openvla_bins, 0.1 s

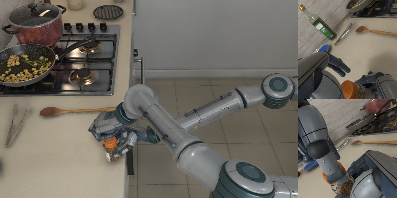R -125 161 933, -73 66 -15, -61 -54 58, 34, tips 16 18 122, 21 66 123, 4 68 123, -12 68 120, -28 62 108. L -123 120 901, -3 74 68, 98 16 -14, 61, tips 15 -10 122, 24 -86 123, 6 -86 123, -9 -31 76, -18 -32 68. Camera 810, 1 -73 -69

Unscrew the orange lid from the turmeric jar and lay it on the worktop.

128 128 128 128 128 128 52 128 128 128 128 128 128 128 128 128 128 128 128 128 128 128 128 129 128 128 131 130 166 128 128 128 128 128 128 128 128 128 128 128 128 128 128 129
